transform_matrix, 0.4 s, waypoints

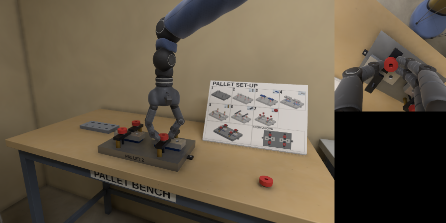R 509 -462 964, 1 0 -100, -25 97 0, 28, tips 0 -26 176, 15 25 178, -15 23 178. Base. Camera -187 -543 1239, 96 10 -26, 10 -99 1
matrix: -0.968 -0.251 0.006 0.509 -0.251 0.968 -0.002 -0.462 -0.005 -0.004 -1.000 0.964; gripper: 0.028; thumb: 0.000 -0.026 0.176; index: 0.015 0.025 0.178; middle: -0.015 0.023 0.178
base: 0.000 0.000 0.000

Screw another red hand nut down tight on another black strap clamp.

matrix: -0.855 0.518 0.002 0.506 0.518 0.855 -0.001 -0.462 -0.002 0.001 -1.000 0.964; gripper: 0.013; thumb: 0.000 -0.011 0.171; index: 0.015 0.013 0.175; middle: -0.015 0.012 0.174
